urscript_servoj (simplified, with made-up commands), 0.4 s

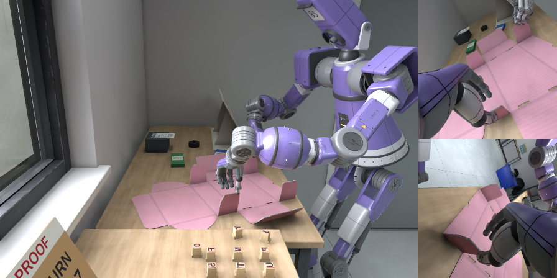R joints 12 47 -6 131 70 -67 -73, 356 -169 99, 45 5 -89, -10 99 0, 32, tips 16 23 124, 21 70 125, 4 70 125, -12 71 121. L joints 74 22 -39 61 79 -85 -62, 554 107 99, -10 -1 -99, -10 99 0, 30, tips 15 -24 124, 21 -69 126, 4 -69 126, -13 -70 122. Torso joints 470. Base. Camera 945 968 569, -32 -90 -31, -95 33 2
right: servoj([0.2072, 0.8212, -0.0969, 2.2905, 1.2268, -1.1767, -1.2715])
right: rq_move(171)
right: set_thumb([0.016, 0.023, 0.124])
right: set_index([0.021, 0.070, 0.125])
right: set_middle([0.004, 0.070, 0.125])
right: set_ring([-0.012, 0.071, 0.121])
left: servoj([1.2829, 0.3841, -0.6866, 1.0616, 1.3747, -1.4910, -1.0780])
left: rq_move(176)
left: set_thumb([0.015, -0.024, 0.124])
left: set_index([0.021, -0.069, 0.126])
left: set_middle([0.004, -0.069, 0.126])
left: set_ring([-0.013, -0.070, 0.122])
set_torso([0.470])
set_base([0.000, 0.000, 0.0000])

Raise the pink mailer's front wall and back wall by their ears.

right: servoj([0.1281, 0.7791, -0.1049, 2.2458, 1.1732, -1.0850, -1.3877])
right: rq_move(223)
right: set_thumb([0.015, 0.033, 0.123])
right: set_index([0.021, 0.061, 0.125])
right: set_middle([0.004, 0.061, 0.125])
right: set_ring([-0.012, 0.060, 0.122])
left: servoj([1.2620, 0.3637, -0.6921, 1.0002, 1.3621, -1.4531, -1.1351])
left: rq_move(220)
left: set_thumb([0.015, -0.032, 0.124])
left: set_index([0.021, -0.060, 0.125])
left: set_middle([0.004, -0.060, 0.125])
left: set_ring([-0.013, -0.061, 0.122])
set_base([0.000, 0.000, -0.0002])
